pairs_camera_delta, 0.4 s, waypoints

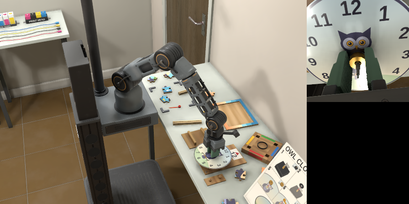R 273 229 1651, 3 79 61, 37 56 -74, 22. Base. Camera 1265, -3 -79 -61

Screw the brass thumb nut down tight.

position x=+0 y=+0 z=+0 rotation rx=+1.3 ry=+34.6 rz=+26.6 grip=+15 | base forward=+0 left=+0 turn_left=+0.0
